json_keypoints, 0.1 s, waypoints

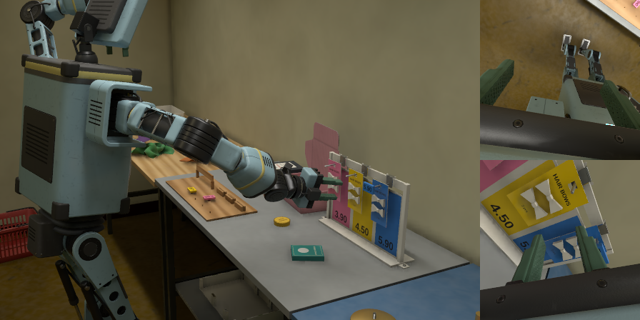R 464 -659 204, 93 -31 -19, 11 -27 96, 40. L 270 247 557, 0 0 -100, 0 -100 0, 110. Base. Camera -748 -1607 747, 63 72 -28, 75 -66 0
{"right": {"points": [352.4, -621.8, 227.6, 461.0, -650.7, 175.9, 467.4, -667.0, 232.8]}, "left": {"points": [270.0, 247.1, 677.2, 270.0, 182.0, 557.2, 270.0, 312.0, 557.2]}, "base": [0.0, 0.0, 0.000]}

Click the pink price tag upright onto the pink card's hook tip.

{"right": {"points": [357.9, -536.5, 230.0, 456.4, -556.1, 157.8, 468.5, -587.0, 207.3]}, "left": {"points": [269.5, 247.0, 677.0, 269.6, 182.0, 556.9, 269.5, 312.0, 557.0]}}
